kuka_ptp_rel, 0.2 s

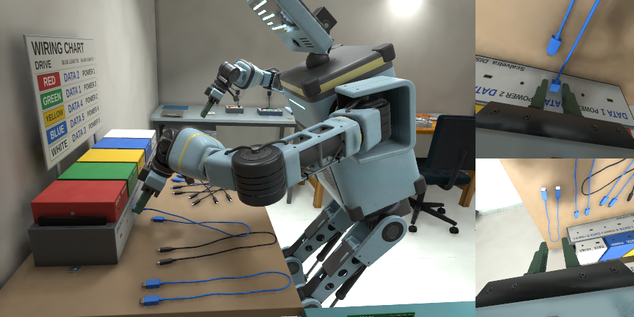R joints 124 86 -86 131 76 -76 46, 454 -386 1012, 51 0 -86, -1 100 0, 28. L joints 102 33 -85 94 50 -73 65, 630 157 860, 50 0 -87, 0 100 0, 28. Torso joints 405. Base. Camera 458 948 1288, -11 -93 -34, -99 10 5

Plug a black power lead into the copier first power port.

R: PTP_REL {A1 0.02, A2 0.07, A3 0.03, A4 0.09, A5 0.01, A6 -0.02, A7 0.02}
L: PTP_REL {A1 0.58, A2 0.95, A3 0.51, A4 2.70, A5 0.37, A6 -1.73, A7 0.92}
